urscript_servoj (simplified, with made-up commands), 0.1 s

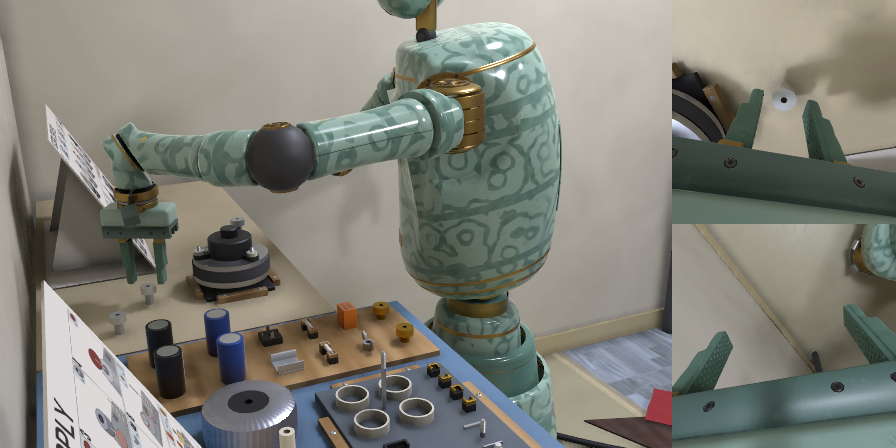R joints 57 22 123 126 83 131 -22, 35 -523 752, -2 -1 -100, 0 100 -1, 110. L joints 100 41 -92 78 121 -104 -25, 599 270 870, 0 0 -100, 100 -9 0, 40. Torso joints 236. Base. Camera 267 1376 1328, 1 -95 -32, -100 0 -3
right: servoj([1.0005, 0.3795, 2.1421, 2.2031, 1.4490, 2.2844, -0.3910])
right: rq_move(0)
left: servoj([1.7380, 0.7083, -1.6029, 1.3624, 2.1137, -1.8082, -0.4408])
left: rq_move(162)
set_torso([0.236])
set_base([0.000, 0.000, 0.0000])

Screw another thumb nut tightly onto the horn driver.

left: servoj([1.7131, 0.7077, -1.6004, 1.3608, 2.0862, -1.7838, -0.4530])
set_base([0.000, 0.000, 0.0003])
